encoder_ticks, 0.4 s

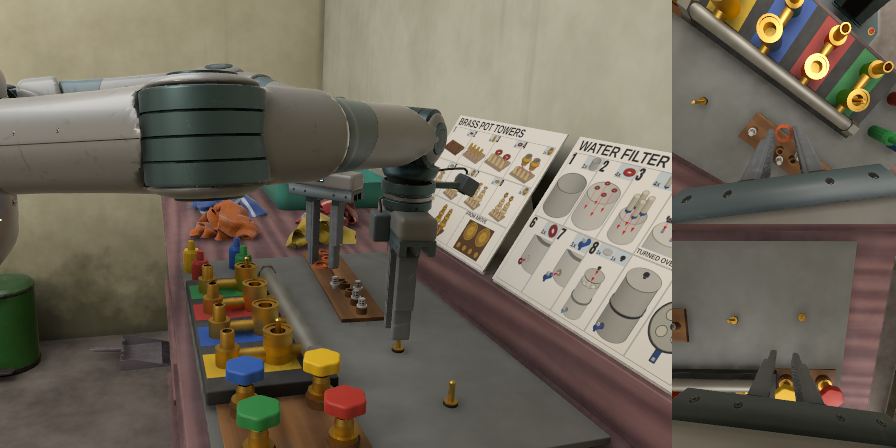R joints 101 46 -102 88 -82 86 -131, 662 -328 938, -1 1 -100, -14 -99 -1, 28. L joints 98 11 -99 82 99 -85 113, 648 -9 932, 0 1 -100, -70 72 0, 33. Torso joints 650. Base. Camera 344 -1045 1277, 29 92 -25, 96 -29 4
3198,2573,884,3054,1119,3027,562,28,3166,2178,927,2977,3170,1085,3338,33,650,0,0,2048

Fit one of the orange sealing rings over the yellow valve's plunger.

3147,2518,880,2845,1106,3000,452,28,3192,2065,952,2989,3198,1078,3463,29,650,0,0,2048
